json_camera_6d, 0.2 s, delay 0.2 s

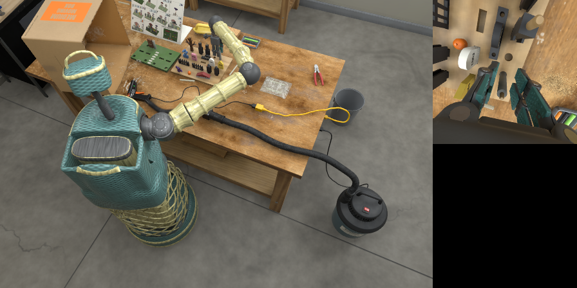R 10 -609 2129, 6 50 86, 43 -79 43, 32. Base. Camera 2486, -6 -50 -86
{"arm": {"position": [0.010, -0.609, 2.129], "rotation": [-0.901, -0.345, 0.264, 0.430, -0.794, 0.430], "gripper": 0.032}, "base": [0.000, 0.000, 0.000]}

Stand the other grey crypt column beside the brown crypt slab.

{"arm": {"position": [0.011, -0.609, 2.129], "rotation": [-0.900, -0.345, 0.265, 0.431, -0.794, 0.430], "gripper": 0.008}, "base": [0.000, 0.000, 0.000]}
